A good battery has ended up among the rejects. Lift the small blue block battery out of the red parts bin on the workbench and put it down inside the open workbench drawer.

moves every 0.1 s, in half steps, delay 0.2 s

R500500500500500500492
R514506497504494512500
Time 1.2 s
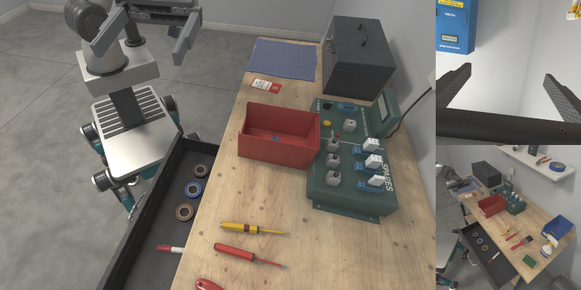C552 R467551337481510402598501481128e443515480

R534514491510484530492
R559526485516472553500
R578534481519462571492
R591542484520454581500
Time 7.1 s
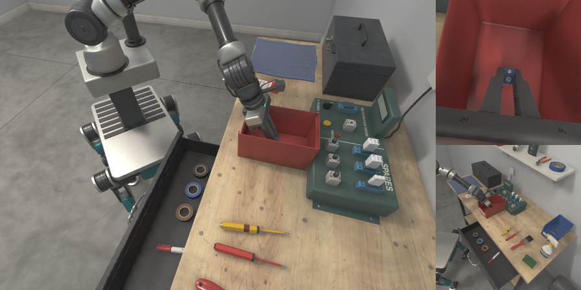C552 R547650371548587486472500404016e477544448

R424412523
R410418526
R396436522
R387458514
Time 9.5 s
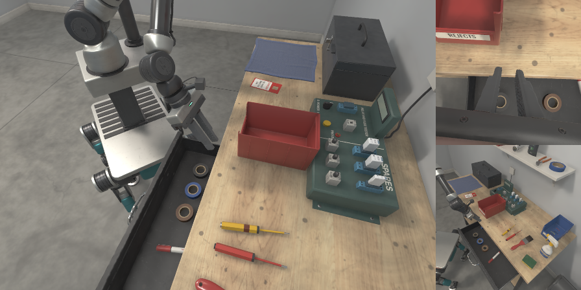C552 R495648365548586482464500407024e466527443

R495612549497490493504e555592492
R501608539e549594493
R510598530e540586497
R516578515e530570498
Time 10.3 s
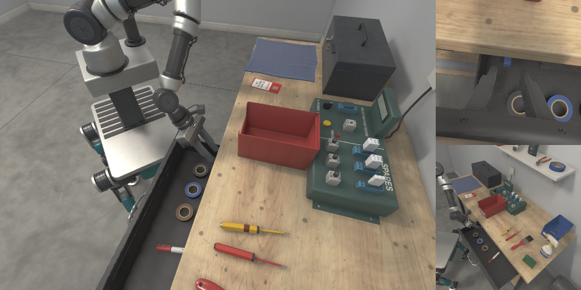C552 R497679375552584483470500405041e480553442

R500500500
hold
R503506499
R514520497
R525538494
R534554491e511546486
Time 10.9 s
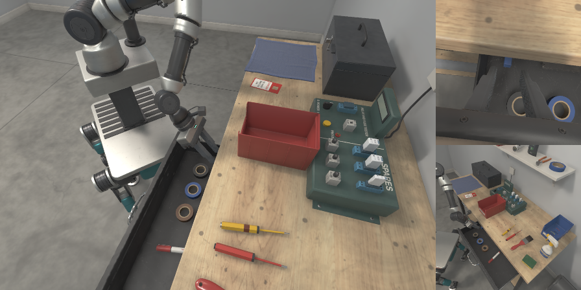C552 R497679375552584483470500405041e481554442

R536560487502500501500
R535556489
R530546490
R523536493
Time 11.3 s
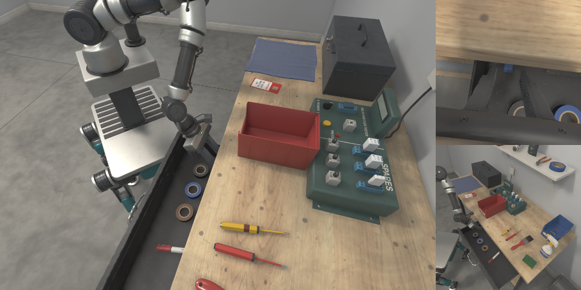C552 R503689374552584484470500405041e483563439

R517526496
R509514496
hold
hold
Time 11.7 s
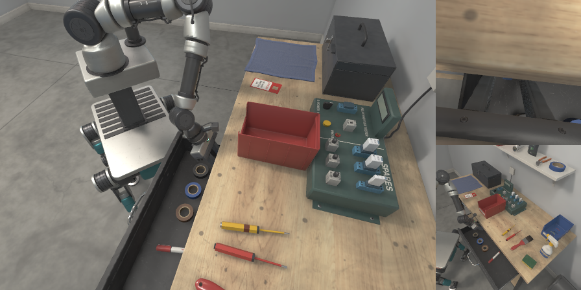C552 R507695372552584484470501405041e484568439

hold
R500500500500500500460
hold
hold
hold
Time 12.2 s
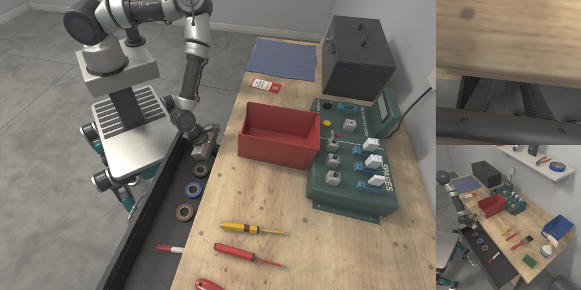C552 R507695372552584484470500405036e484568439

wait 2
R489484502
R477464502e494468501
R461444494e490452494
R447436479e487448480
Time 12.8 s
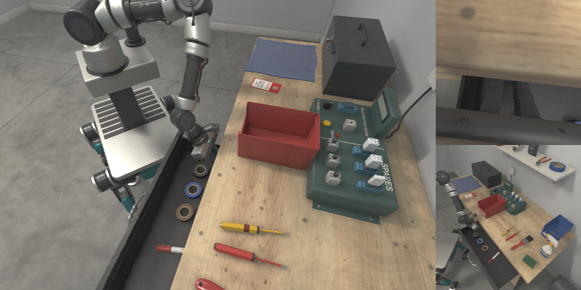C552 R506694372552584484470500405016e484566439

R436440452e484458454
R429448425e483476430
R428464405500502500500e484492417
R427474395500504500500e483506411
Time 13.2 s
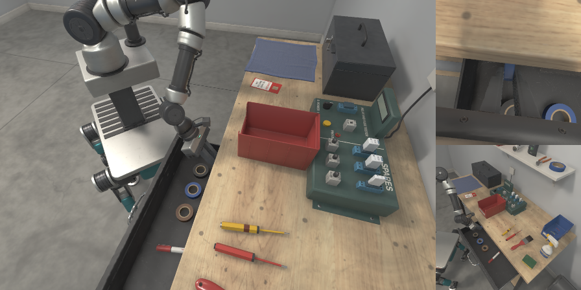C552 R497683367552584484470500405016e481558432

R430484390498506499500e479514406
R432488386498508499500e474520406
R435492386498510499500e471522408
R436496384498510499500e468524411
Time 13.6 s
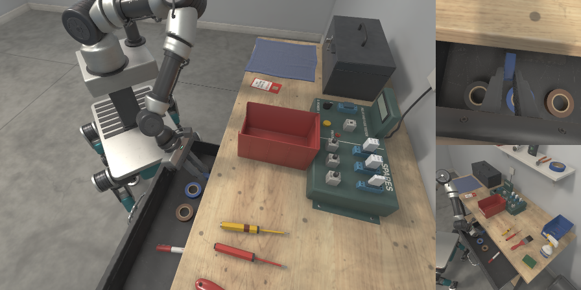C552 R484679349552584483468500405016e477560416

R438502385498510499500e464530411
R441506384499508502500e460534413
R448514391e459538419
R458520402
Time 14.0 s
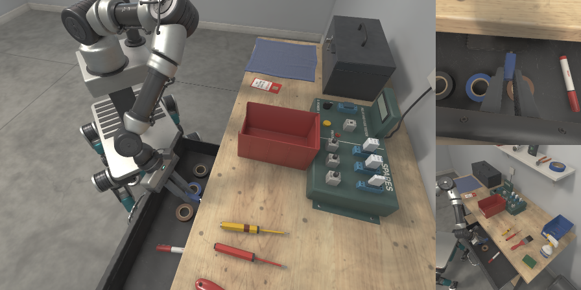C552 R473679328551584480463500407016e471565400

R470526427498502499500
R482530451
R492522476
hold
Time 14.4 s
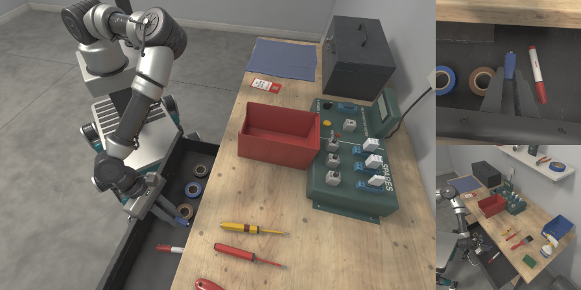C552 R466682312550584479461500408016e465572389

R499502497
hold
hold
R508518498
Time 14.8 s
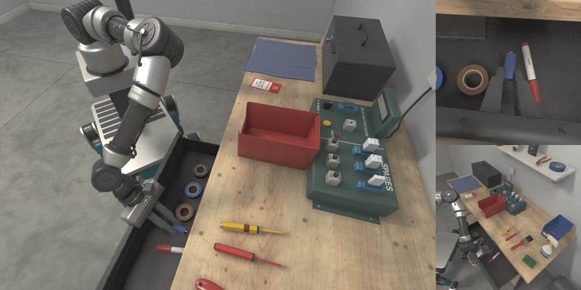C552 R465685310550584478461500408016e464574388

R515536495502500501500
R518548495e495532490
R512548496e490520486
R506540499e488512485
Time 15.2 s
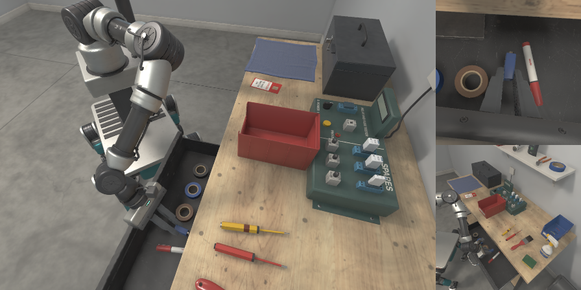C552 R467689309550584479461500408016e464577387

R504530500e486502484
R501516498
hold
R500502500
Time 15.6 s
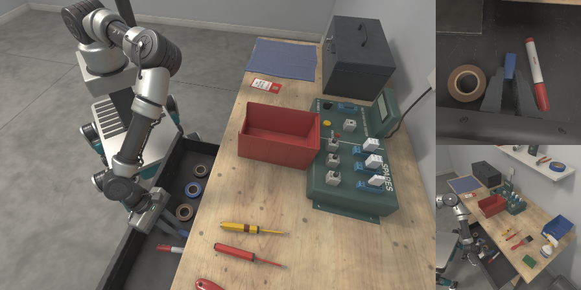C552 R468695309550584479461500408016e462579385

hold
hold
R499502502500500500521
hold
R500500500
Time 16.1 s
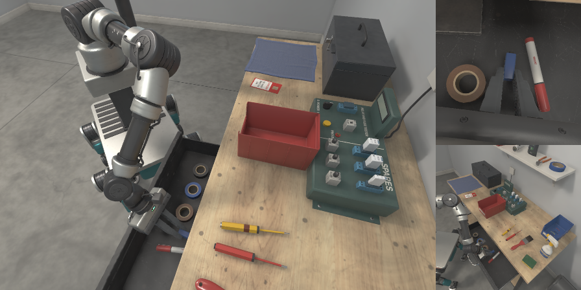C552 R468696309550584479461500408018e461579384

hold
R497488501
R492470505
R484444506
R477420509
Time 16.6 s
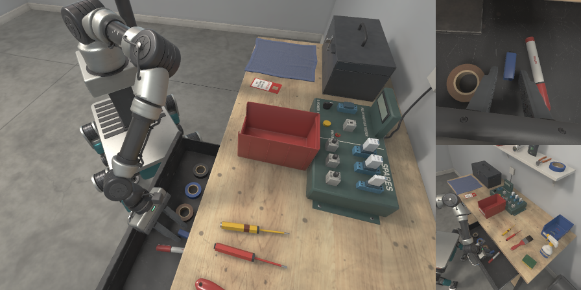C552 R467695309550584479461500408037e462577385

R473400509
R471390512e497416519
R473388513
R474394512
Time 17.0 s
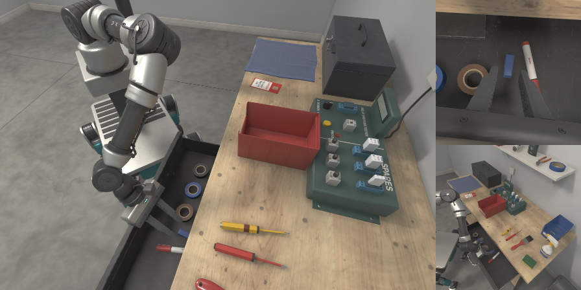C552 R463680311550584478461500408037e462566388

R477406509
R481422507
R490444505
R493470503
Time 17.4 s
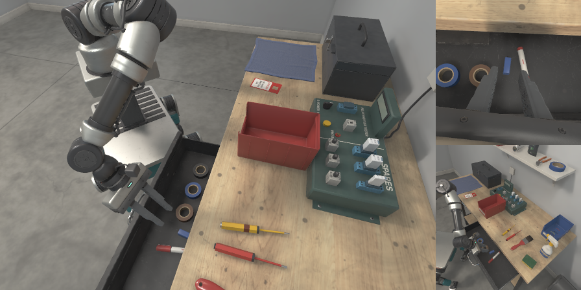C552 R459662313550584478461500408037e461553392

hold
hold
hold
hold
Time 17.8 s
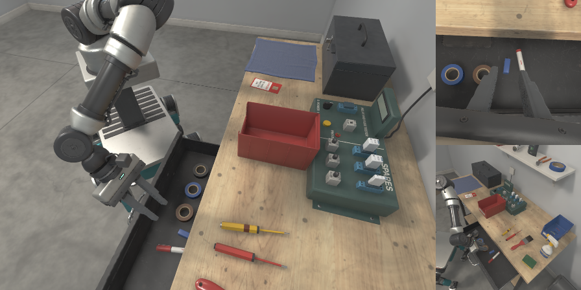C552 R458656313550584479461500408037e461551393

hold
hold
hold
hold
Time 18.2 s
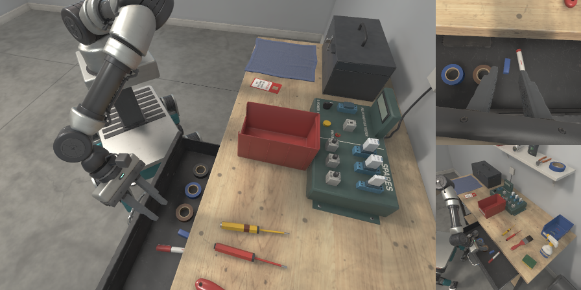C552 R458656313550584479461500408037e461551393

hold
hold
hold
hold
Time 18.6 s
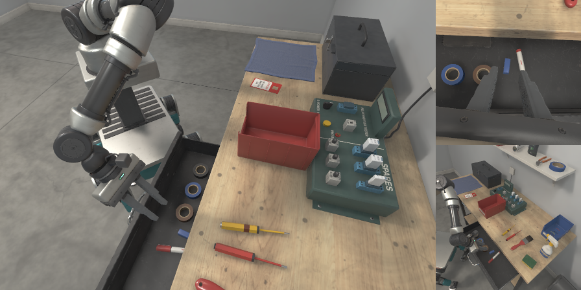C552 R458656313550584479461500408037e461551393

done
